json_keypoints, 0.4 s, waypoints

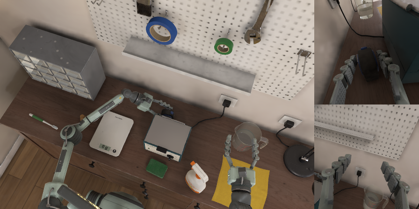R 550 -408 439, 97 21 -9, 21 -98 -1, 78. L 721 -67 47, 6 -90 -43, -100 -7 0, 52. Camera 142 -235 1442, 39 15 -91, 36 -93 0
{"right": {"points": [433.0, -433.5, 449.9, 539.5, -360.3, 439.6, 560.2, -456.2, 439.1]}, "left": {"points": [713.4, 40.8, 98.2, 685.2, -69.8, 46.5, 757.1, -64.6, 46.5]}}

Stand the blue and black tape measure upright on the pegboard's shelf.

{"right": {"points": [433.1, -433.5, 450.5, 539.6, -360.3, 440.2, 560.3, -456.3, 439.6]}, "left": {"points": [711.7, 39.0, 96.6, 702.6, -69.8, 43.7, 738.6, -66.8, 43.7]}}
